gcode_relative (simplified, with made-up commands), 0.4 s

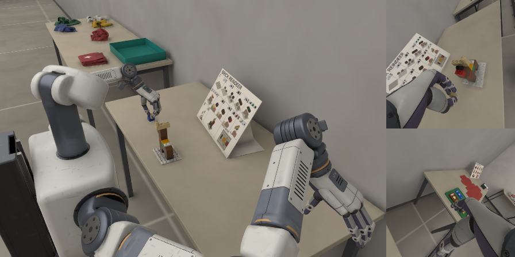R 498 -439 328, 0 0 -100, 42 -91 0, 96, tips 15 -12 123, 21 106 124, 4 106 125, -13 107 122, -28 104 102. L 440 506 156, 1 0 -100, -67 74 0, 8, tips 15 -35 124, 24 -57 125, 6 -59 125, -10 -42 56, -22 -42 51. Base. Camera 25 -700 853, 39 75 -53, 88 -48 -2

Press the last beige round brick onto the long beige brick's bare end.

T2 G91 G1 X21.8 Y-76.6 Z29.5 A-0.1 B-0.2 C0.0 S0.0
